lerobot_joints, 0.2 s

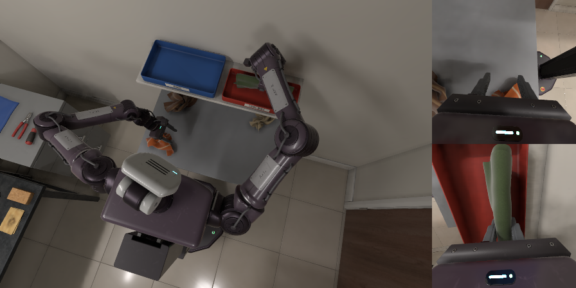R joints 129 21 -134 71 -68 37 45, 626 -216 1150, 14 0 -99, 99 0 14, 27. L joints 72 70 -104 115 -42 9 38, 372 164 873, -2 -57 -82, -100 2 1, 60. Torso joints 780. Base. Camera 66 -163 2041, 27 8 -96, 27 -96 0
{"right_j1.pos": 129.0, "right_j2.pos": 21.3, "right_j3.pos": -134.5, "right_j4.pos": 71.0, "right_j5.pos": -68.5, "right_j6.pos": 37.0, "right_j7.pos": 45.5, "right_grip.pos": 24, "left_j1.pos": 72.0, "left_j2.pos": 69.8, "left_j3.pos": -103.8, "left_j4.pos": 114.6, "left_j5.pos": -42.2, "left_j6.pos": 9.2, "left_j7.pos": 38.5, "left_grip.pos": 55, "t1.pos": 779.8, "forward.pos": 0.0, "left.pos": 0.0, "turn_left.pos": 0.0}

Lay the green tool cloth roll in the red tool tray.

{"right_j1.pos": 128.1, "right_j2.pos": 23.6, "right_j3.pos": -131.7, "right_j4.pos": 73.5, "right_j5.pos": -70.0, "right_j6.pos": 34.0, "right_j7.pos": 45.7, "right_grip.pos": 21, "left_j1.pos": 72.0, "left_j2.pos": 69.9, "left_j3.pos": -103.8, "left_j4.pos": 114.6, "left_j5.pos": -42.2, "left_j6.pos": 9.1, "left_j7.pos": 38.5, "left_grip.pos": 55, "t1.pos": 779.6, "forward.pos": 0.0, "left.pos": 0.0, "turn_left.pos": 0.0}
